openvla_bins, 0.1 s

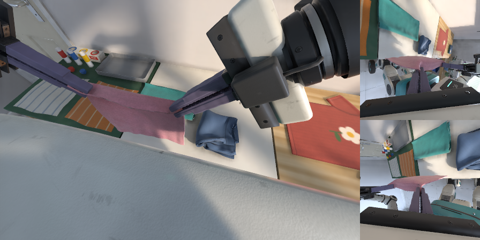R -2 -23 234, -64 23 73, 61 72 31, 4. L -210 -68 261, 74 47 49, 68 -47 -57, 3. Base. Head 14 60. Camera 1275, 0 -50 -87

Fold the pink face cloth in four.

128 128 128 128 128 128 11 128 128 128 128 128 128 3 128 128 128 128 128
